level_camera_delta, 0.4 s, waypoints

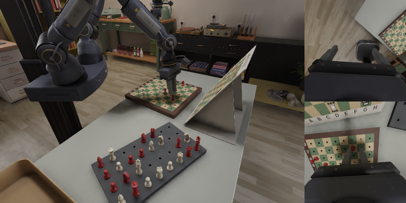R 89 381 680, 14 98 -11, -61 0 -79, 24. L 31 179 1185, 0 100 0, -2 0 -100, 110. Base. Camera 468, -1 55 84, 100 2 0

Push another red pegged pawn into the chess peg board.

R439479356500500500500 L500500500500500500500 B500500500
